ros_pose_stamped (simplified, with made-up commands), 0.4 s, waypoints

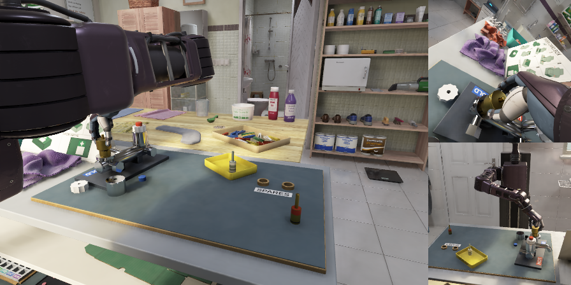R 513 133 929, -1 -1 -100, 34 94 -1, 34, tips 13 16 104, 20 62 105, 5 63 105, -9 35 47, -18 35 43. Base. Camera -114 -383 1155, 92 26 -30, 27 -96 -1
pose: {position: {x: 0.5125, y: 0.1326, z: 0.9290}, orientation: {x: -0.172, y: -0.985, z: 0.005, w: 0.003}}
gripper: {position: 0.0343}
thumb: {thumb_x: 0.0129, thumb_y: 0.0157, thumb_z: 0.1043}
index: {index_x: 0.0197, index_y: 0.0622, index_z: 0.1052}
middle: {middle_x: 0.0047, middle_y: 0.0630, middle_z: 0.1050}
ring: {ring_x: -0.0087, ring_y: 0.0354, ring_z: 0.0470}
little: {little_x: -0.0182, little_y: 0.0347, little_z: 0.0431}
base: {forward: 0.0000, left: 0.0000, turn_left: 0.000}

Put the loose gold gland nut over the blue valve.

pose: {position: {x: 0.5118, y: 0.1325, z: 0.9166}, orientation: {x: -0.312, y: -0.950, z: 0.005, w: 0.002}}
gripper: {position: 0.0200}
thumb: {thumb_x: 0.0140, thumb_y: 0.0344, thumb_z: 0.1003}
index: {index_x: 0.0188, index_y: 0.0526, index_z: 0.1033}
middle: {middle_x: 0.0045, middle_y: 0.0543, middle_z: 0.1022}
ring: {ring_x: -0.0079, ring_y: 0.0347, ring_z: 0.0473}
little: {little_x: -0.0176, little_y: 0.0338, little_z: 0.0433}
base: {forward: 0.0001, left: 0.0002, turn_left: 0.000}
